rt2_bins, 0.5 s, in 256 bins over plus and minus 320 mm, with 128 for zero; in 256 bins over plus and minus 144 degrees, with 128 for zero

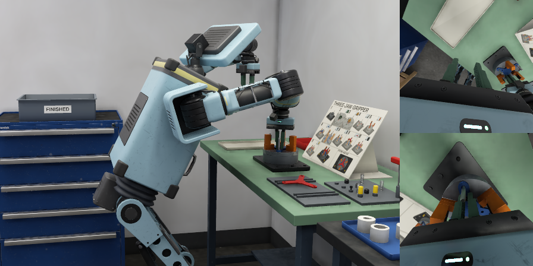R 487 18 92, 0 1 -100, -86 51 0, 9. L 455 359 307, 0 0 -100, 49 -87 0, 38. Base. Camera -327 -1887 487, 23 96 -17, 97 -24 1

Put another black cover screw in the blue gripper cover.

0 128 128 128 128 128 128 200 128 128 128 128 128 128 166 128 128 128
